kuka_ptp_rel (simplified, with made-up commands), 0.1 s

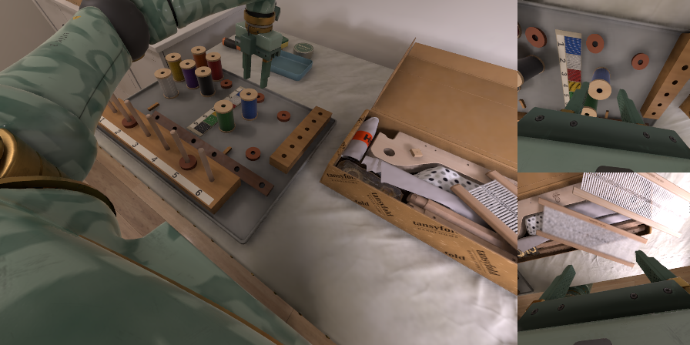R joints 152 -10 121 78 10 102 96, 537 -430 323, 0 0 -100, 0 -100 0, 110. L joints 103 45 -82 69 130 -125 62, 614 363 126, -10 2 -99, -9 -100 -2, 52. Torso joints 186. Base. Head 36 57. Camera 194 42 463, 44 32 -84, 59 -80 0

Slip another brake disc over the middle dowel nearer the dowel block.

L: PTP_REL {A1 -0.13, A2 -2.51, A3 0.17, A4 -0.53, A5 -1.47, A6 1.50, A7 0.90}
